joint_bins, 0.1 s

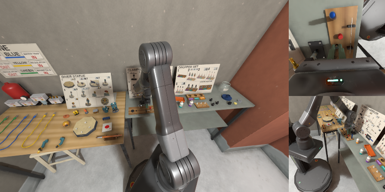R joints -58 46 90 0 44 -75, 378 380 30, 0 0 -100, -73 -68 0, 10. Torso joints 433. Base. Head 36 42. Camera -102 52 681, 60 44 -67, 59 -80 0

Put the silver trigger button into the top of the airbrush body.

128 127 127 128 130 128 0 128 128 128 128 128 128
